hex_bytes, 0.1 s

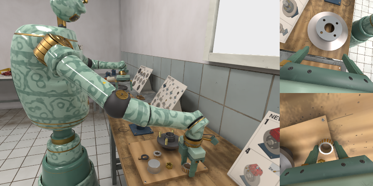R 203 468 550, -2 100 6, 27 7 -96, 51. L -123 342 1315, 14 88 -46, -96 1 -28, 110. Base. Camera 479, 1 27 96, 100 -2 0

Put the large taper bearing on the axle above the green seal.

7FF7F677C800800800929800800800800800800000800800800
